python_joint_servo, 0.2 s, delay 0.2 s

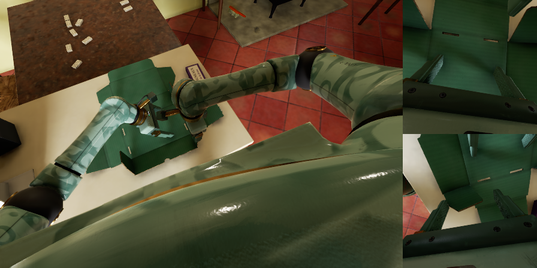R joints 56 30 -88 112 80 -103 23, 347 -87 80, 10 1 -100, 99 5 10, 88. L joints 36 15 -55 74 84 -72 -37, 431 -7 18, -2 -59 -81, -100 3 0, 99. Torso joints 396. Base. Camera 97 -21 628, 36 -14 -92, -38 -93 0
right.servo_j([0.981, 0.518, -1.540, 1.961, 1.391, -1.806, 0.407])
right.gripper.move(0.088)
left.servo_j([0.624, 0.265, -0.960, 1.299, 1.459, -1.260, -0.650])
left.gripper.move(0.099)
torso.move(0.396)
base.move(0.000, 0.000, 0.000)

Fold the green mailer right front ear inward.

right.servo_j([1.013, 0.509, -1.519, 1.929, 1.428, -1.812, 0.379])
left.servo_j([0.614, 0.249, -0.969, 1.261, 1.421, -1.236, -0.675])
left.gripper.move(0.100)
torso.move(0.395)
